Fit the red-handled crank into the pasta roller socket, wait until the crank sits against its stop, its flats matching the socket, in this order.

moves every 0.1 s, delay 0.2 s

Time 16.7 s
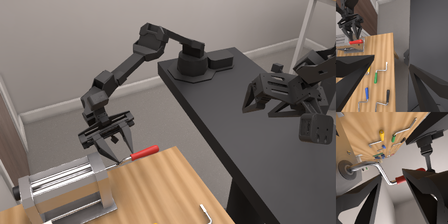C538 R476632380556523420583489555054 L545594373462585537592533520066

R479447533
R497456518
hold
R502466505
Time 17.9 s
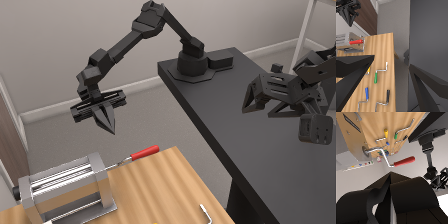C538 R467625391545525414589496545000 L546594374462585537592533520066

R515483489497520512500
R514486489497519511500
R513497486499516509500
R511507483500511506500
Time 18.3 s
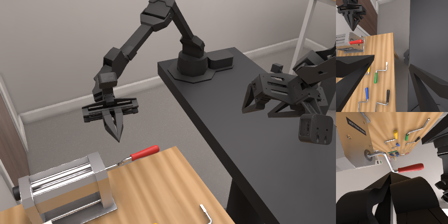C538 R470629388524529408596506527000 L546594374462585537592533520066

R509507480499507504500
R507506478
R504506479
R501500481
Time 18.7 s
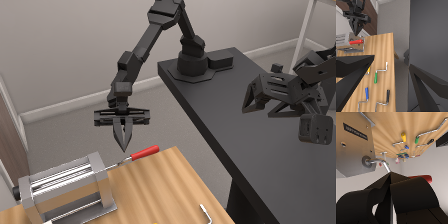C538 R474634383511532406598513516000 L546594374462585537592533520066

R499495486
R496492491498501500500
R494490495
R492489497
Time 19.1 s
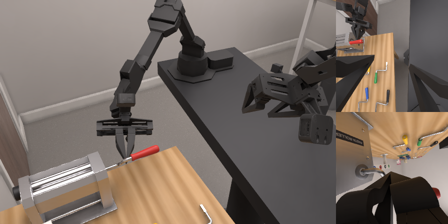C538 R474638379510532406598512515000 L546594374462585537592533520066

R489489498498502501500
R487488498
R487488498
R488488498
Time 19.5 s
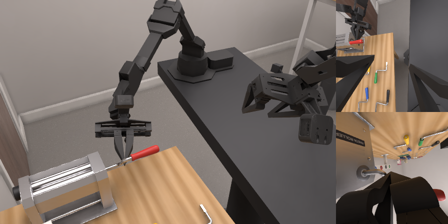C538 R473638378510533406598512514000 L546594374462585537592533520066

R488489499497502501500
hold
hold
R484490501498504501500
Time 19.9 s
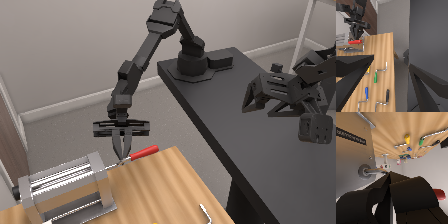C538 R472638378510533406598512515000 L546594374462585537592533520066

R479491503
R476492503498505500500
R473492504498506501500
R472492504
hold
R473492504
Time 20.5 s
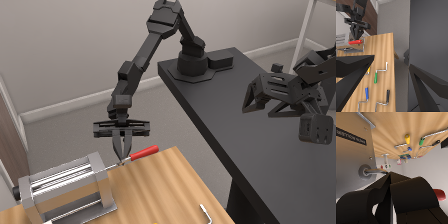C538 R472638378510532406598512514000 L546594374462585537592533520066

hold
R476490504498505501500
R489480502497503502500
R503469502495500503500
R509465506
R512462512495499503512
R510451521
R504443529494500502540
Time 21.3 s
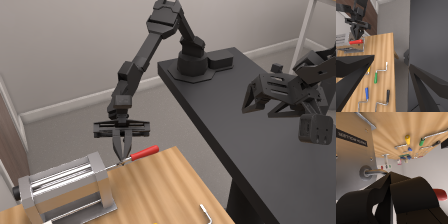C538 R473638379510533406598512515000 L546594374462585537592533520066

R498437534494500502538
R494436534494501502527
R494442529
R497451522
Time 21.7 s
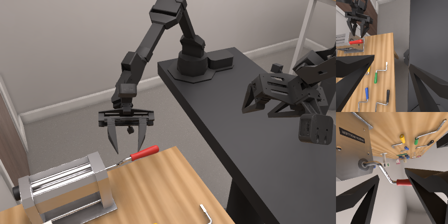C538 R475631387510532406598512515064 L546594374462585537592533520066

R498461515496500502500
hold
hold
hold
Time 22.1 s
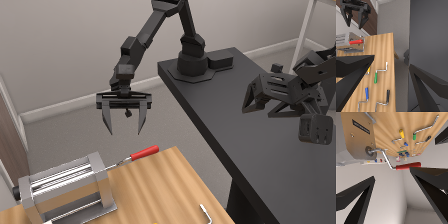C538 R473624393510532406598512515066 L546594374462585537592533520066

R501472503
hold
hold
hold
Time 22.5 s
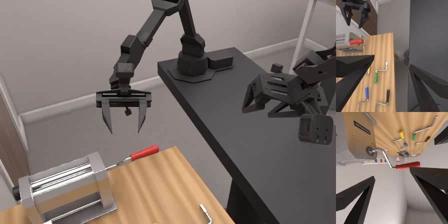C538 R473624394510532406598512515066 L546594374462585537592533520066

hold
hold
hold
hold
